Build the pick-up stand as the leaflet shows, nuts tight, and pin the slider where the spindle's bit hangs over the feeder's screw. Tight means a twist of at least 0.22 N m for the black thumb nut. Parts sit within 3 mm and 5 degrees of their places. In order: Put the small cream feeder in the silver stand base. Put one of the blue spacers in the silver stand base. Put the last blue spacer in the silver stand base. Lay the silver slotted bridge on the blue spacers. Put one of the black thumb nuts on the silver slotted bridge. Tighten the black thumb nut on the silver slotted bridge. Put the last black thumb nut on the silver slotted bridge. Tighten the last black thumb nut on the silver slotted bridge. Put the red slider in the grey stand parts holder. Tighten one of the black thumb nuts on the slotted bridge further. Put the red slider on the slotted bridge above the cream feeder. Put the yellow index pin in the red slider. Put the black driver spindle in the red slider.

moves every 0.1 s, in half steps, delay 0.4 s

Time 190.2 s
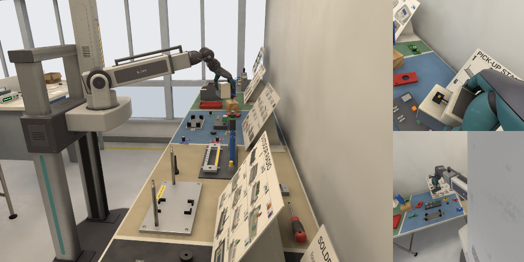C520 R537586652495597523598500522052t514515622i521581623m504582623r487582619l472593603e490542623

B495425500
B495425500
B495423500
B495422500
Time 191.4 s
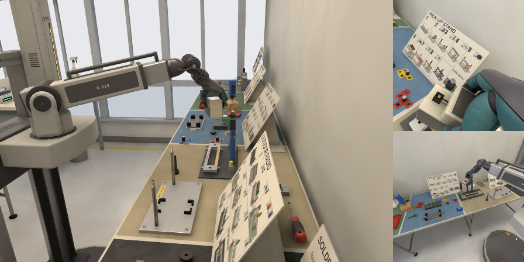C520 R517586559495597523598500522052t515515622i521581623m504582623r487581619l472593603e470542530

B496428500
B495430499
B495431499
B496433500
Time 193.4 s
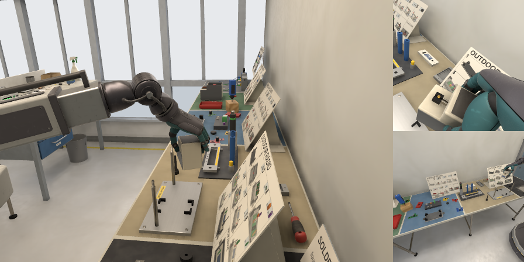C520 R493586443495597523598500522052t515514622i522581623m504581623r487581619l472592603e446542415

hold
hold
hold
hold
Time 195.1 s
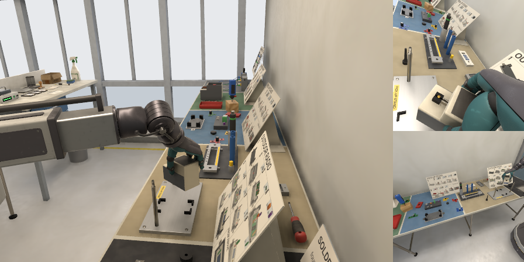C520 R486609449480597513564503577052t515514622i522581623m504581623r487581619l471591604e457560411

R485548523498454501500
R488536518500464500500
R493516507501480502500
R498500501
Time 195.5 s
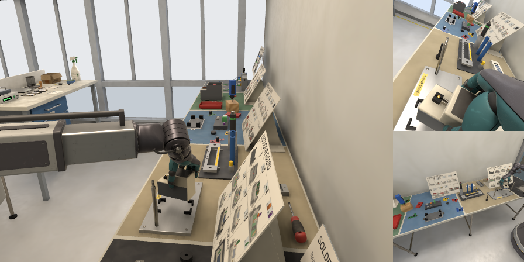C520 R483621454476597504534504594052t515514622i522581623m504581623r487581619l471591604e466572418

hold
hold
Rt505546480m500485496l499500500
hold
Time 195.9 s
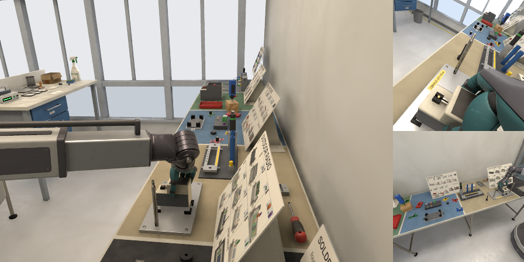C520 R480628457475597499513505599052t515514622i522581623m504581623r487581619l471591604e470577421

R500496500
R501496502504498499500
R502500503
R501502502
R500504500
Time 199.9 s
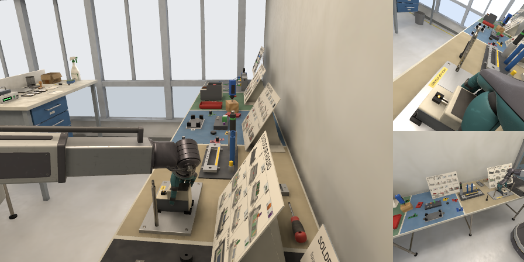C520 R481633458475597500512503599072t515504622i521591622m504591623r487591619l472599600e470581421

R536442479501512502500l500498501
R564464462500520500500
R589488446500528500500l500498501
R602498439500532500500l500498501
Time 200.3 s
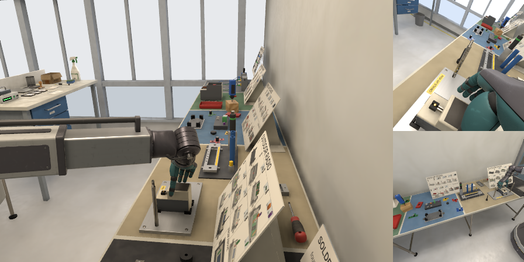C520 R481621457475597501513503599079t515500622i521594621m504594623r487595619l472600599e470571421

R595504444500530500500l500498501
R575502454502524499500l500498501
R543502471502514499500l500498501
R515500490499506498500
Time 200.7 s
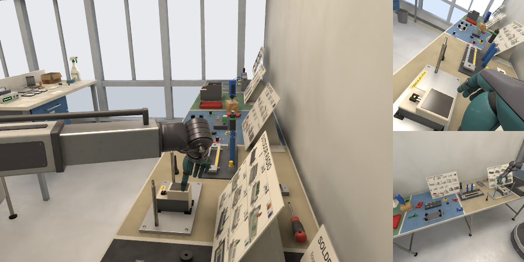C520 R501616446475597506534503594080t515500622i521595622m504594623r487595619l472597601e481567411

hold
hold
hold
B499503500
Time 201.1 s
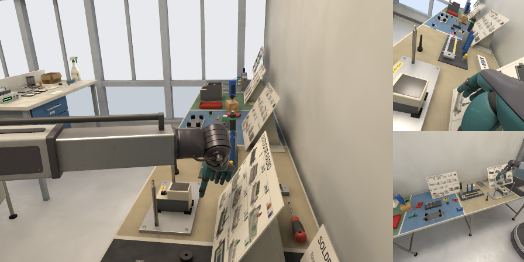C520 R508617442476597508542503591080t515500622i521595622m504594623r487595619l472595602e487568406

B498508500
B497513500
B495519500
B494524500
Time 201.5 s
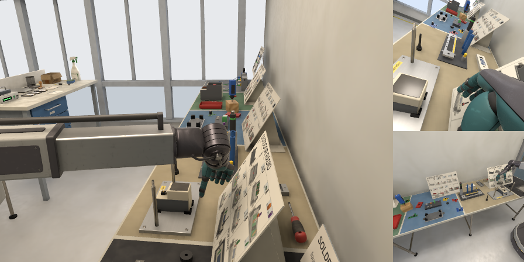C520 R508617442476597508542503591080t515500622i521595622m504594623r487595619l472595602e487568406

B493529500
B491533501
B490538501
B489542500
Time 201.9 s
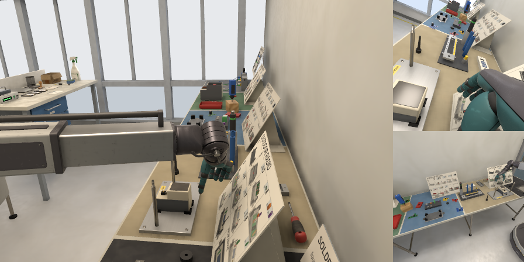C520 R507617450477597508542503591080t515500622i521595622m504594623r487595619l472595602e486568414

B488546500
B487549500
B487552501
B486555501
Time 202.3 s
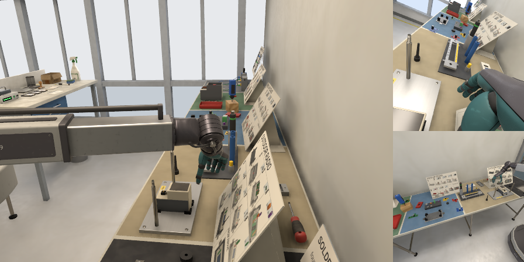C520 R505617466477597508542503591080t515500622i521595622m504594623r487595619l472595602e484568430

B485557500
B485559500
B484560501
B484561501
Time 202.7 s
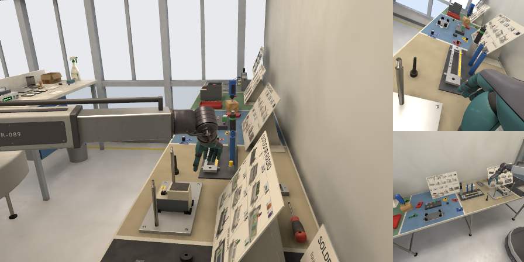C520 R503617489476597508542503591080t515500622i521595622m504594623r487595619l472595602e482568453

B484560500
B484561500
B485560500
B485559501
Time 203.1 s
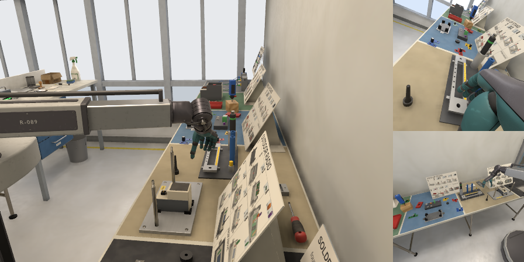C520 R499617518477597508542503591080t515500622i521595622m504594623r487595619l472595602e479568478

B485556501
B486554500
B487551500
B487549500
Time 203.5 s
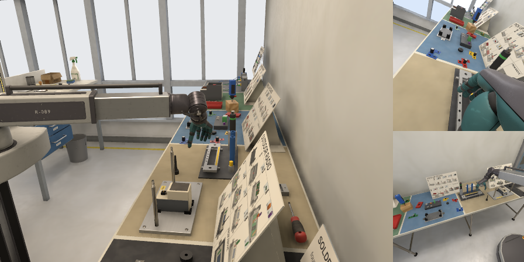C520 R497617541476597508542503591080t515500622i521595622m504594623r487595619l472595602e476568504

B488546501
B490541501
B491537500
B492532500
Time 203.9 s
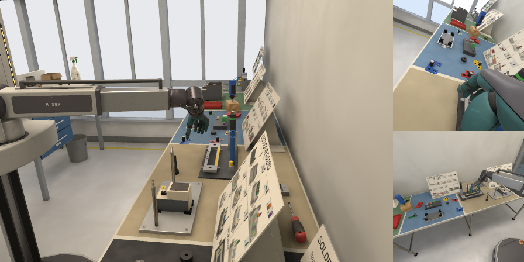C520 R494617563476597508542503591080t515500622i521595622m504594623r487595619l472595602e473568527

B493528500
B494523500
B495517500
B497512500
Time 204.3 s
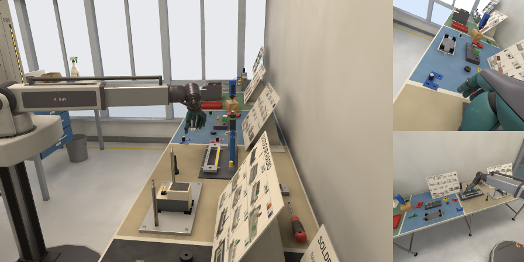C520 R492617580477597508541503591080t515500622i521595622m504594623r487595619l472595602e471568543

B498506500
hold
hold
hold
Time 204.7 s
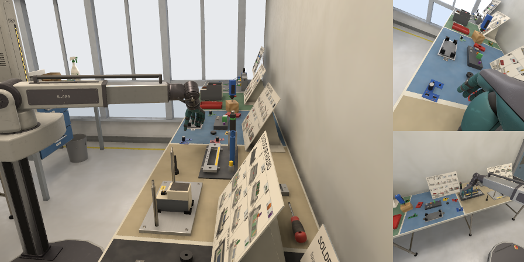C520 R491617588477597508541503591080t515500622i521595622m504594623r487595619l472595602e470568551

hold
R519494479499508498500
R542486456498518494500
R564480431496530491500
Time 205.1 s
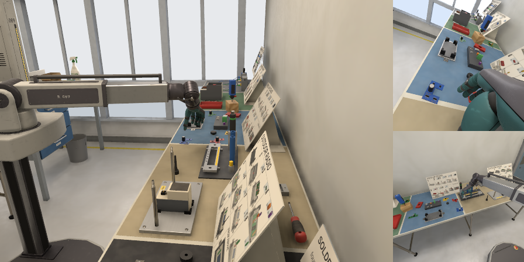C520 R491617588476597508541503591080t515500622i521595622m504594623r487595619l472595602e470568552

R579476417495538489500
R588474406494542487500
R593472403491542487500
R594472404489542488500
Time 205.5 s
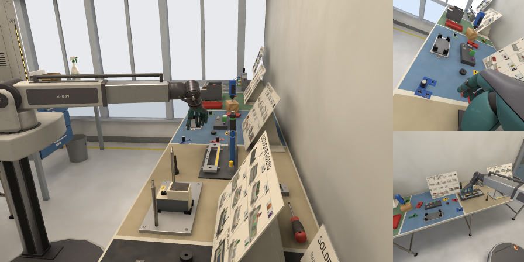C520 R501614578482598509555502583080t515500622i521595622m504594623r487595619l472595602e472565546

R594472404489544488500
R591476407489544488500
R586480410489540491500
R568494430490532493500
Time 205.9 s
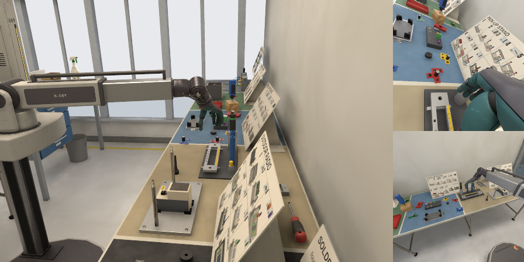C520 R521608558492599507578502563080t515500622i521595622m504594623r487595619l472595602e479560533

R549510451494522495500
R524514475495512496500
hold
R499500498
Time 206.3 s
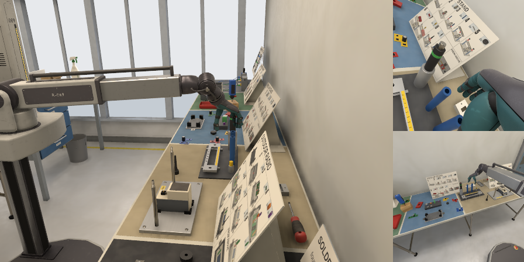C520 R536605543498600502591501542080t515500622i521595622m504594623r487595619l472595602e488556526

hold
hold
hold
hold
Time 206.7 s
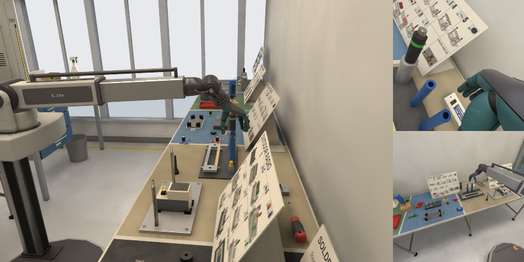C520 R539607539500600500593500537080t515500622i521595622m504594623r487595619l472595602e489558525

R500500500
hold
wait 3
Rt500498500i501503499m500502500r500494501l500498501
Rt500494500i502506498m501505500r500477498l501487504
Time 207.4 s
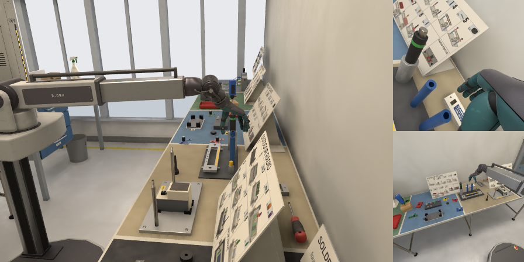C520 R539607540500600500593500537080t515500622i521595622m504594623r487595619l472595602e489558525

Rt500492500i502508498m502508500r502450482l505459499
Rt500492500m502508500r503448465l508446481
Ri501503499m501506500r500465468l508456468
Rr501487480l504480475
Rr501497494l502494485
Rr501499497l502499494
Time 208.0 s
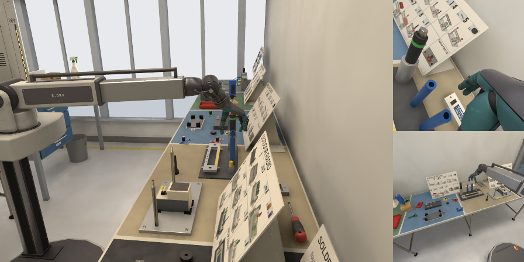C520 R539607540500600500593500537093t515492622i523603619m506602623r489546603l477554601e489558525

R499514498t500504500i500497501m500496500r501498494l502499495
R496542498t500508500i500494502m500493500
R496556498t500510500i500491503m500490500
R499552498t500510500i500490503m500490500
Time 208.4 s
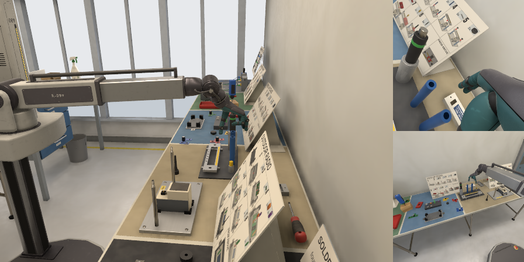C520 R539607540500600500593500537093t515490622i524603619m506605623r491533583l481533574e489558525

R500532500t500510500i500490502m500489500
R499516498t500511500i500490501m500489500
Rt500509500i500490501m500489500
Rt500507500i500490500m500489500
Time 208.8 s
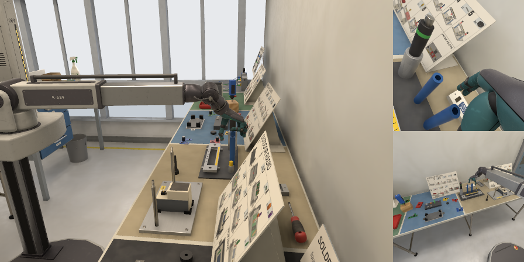C520 R538617540500600500593500537079t515500622i524594622m506595623r491531579l482532570e489566525

R502498499t500506500i500490500m500489500
Rt500506500i500492500
Rt500506500i500495500m500494500
Rt500507500i500495500m500496500
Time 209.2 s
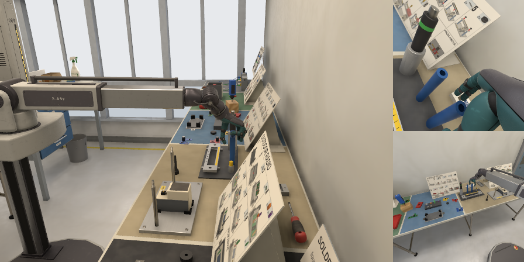C520 R538619540500600500593500537054t515512622i524581623m506581623r491531579l482532570e489568525

Rt500508500
Rt500500499i500495499m500497499r500500498
Rt500500499i500499500m500499500r500500499
Rt500501500
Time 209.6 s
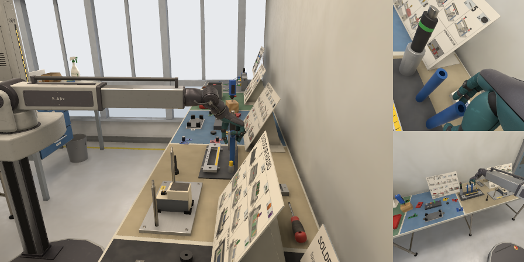C520 R538619540500600500593500537038t515519623i524572623m506572623r491531579l482532570e489568525

Rt501507499i500497500m500498499r500500499l501500499
Rt500501500i500498500m500498500r500500499l500500501
Rt500502500i500495500m500495500l500500501
Rt499504501i500495500
Rt500504500i500494499m500495500
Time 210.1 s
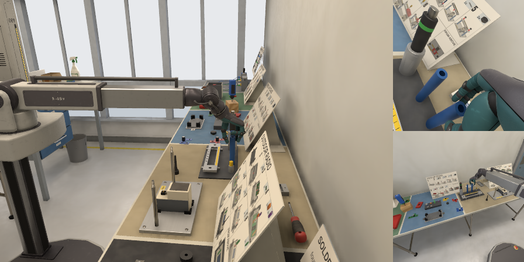C520 R538619540500600500593500537032t515523622i524569623m506570623r491531578l482532570e489568525

Rt500505500i500494499m500495500
Rt500505500m500495500
Rt500501500i500502501m500499500
Rt500506498i499501500m500498499l501500499
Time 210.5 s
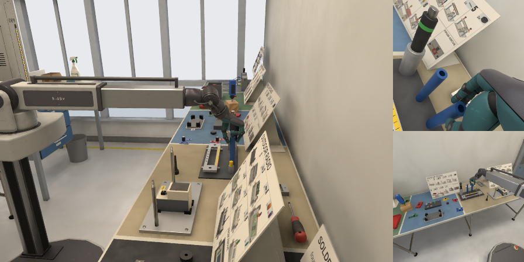C520 R538619540500600500593500537022t515527622i524563623m506565623r491531578l482532570e489568525

Rt501511496i499498499m500496497r500499496l501499497
Rt501509497l502499496
Ri500496500m500494498r500499496l502499496
Rm500493498r500499496l502500496
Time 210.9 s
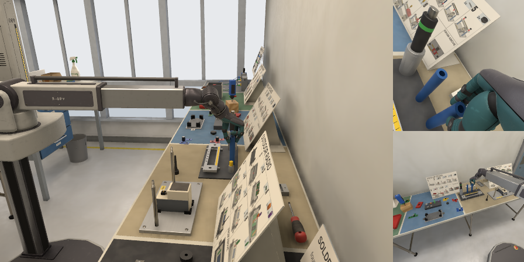C520 R538619540500600500593500537018t515529623i524562623m506562624r491531578l482532570e489568525

Rt500508498r500499496l501500496
Ri499496499r500499496l501499496
Rr500499496l501499496
Ri499497499r500499496
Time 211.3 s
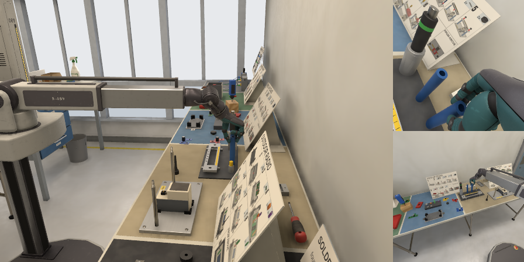C520 R538619540500600500593500537016t516530622i524561623m506562623r492530574l483531565e489568525

Rt500510497r500499496
Rr500499496l500501499
R500486497r500500496l500501499
R500460497l500501499
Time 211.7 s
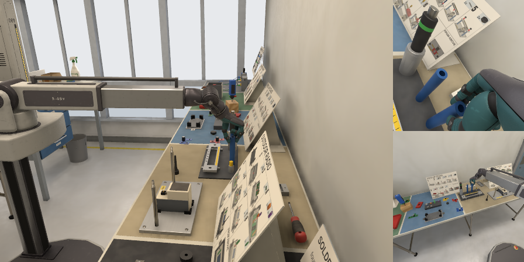C520 R538619540500600500593500537016t515530622i523561622m506562623r492529569l484530559e489568525

R495442489t500511497r500500497
R485434476r500500497
R469438453503502500500t501512496i500496499m499493497
R453448426501504502500i499495499m499492497
R439456403500504500500
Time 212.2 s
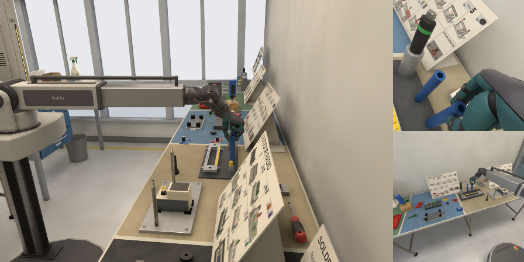C520 R538612539500600500593500537016t515530622i523561622m506562623r492528565l483531557e488562525

R433462395500504500500i499495499
R431466395501506502500
R429466393
R432466394498504501500
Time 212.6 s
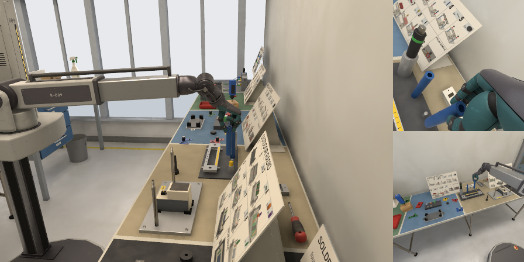C520 R529601525500600500594500535016t515531622i523561622m506562623r492528564l483531557e479552513

R431466392498506501500
R431466392
R431466392501504502500
R432466394500506500500
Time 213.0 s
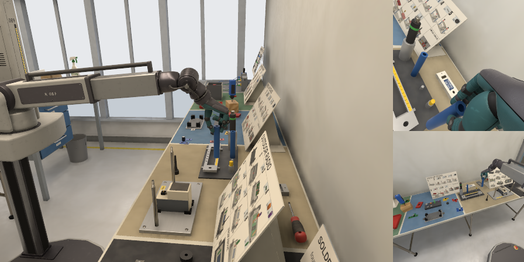C520 R514593504500600500595500532016t516531622i524561623m506562623r492528564l483531557e464546495

R432466394498506501500
R432466394500504503500t499511496
R432468394500504503500
R432466394498504501500
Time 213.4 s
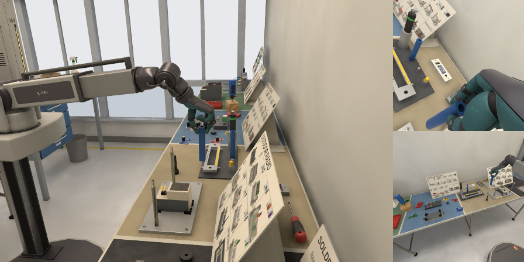C520 R501587484501600501596499529016t516531622i524561623m506562623r492528564l483531557e450541478

R432466394498506501500
R432468394
R435472397501504502500
R445486412501504502500
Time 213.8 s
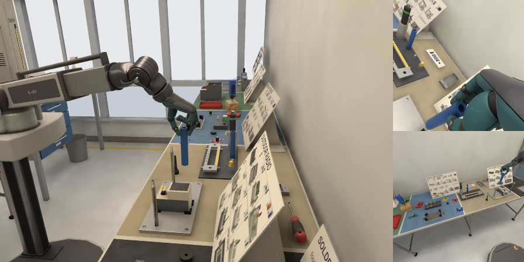C520 R485579460500600500597499525016t515531622i523560622m506562623r492528564l483531557e437535460

R460506433498504501500
R477516460
hold
hold
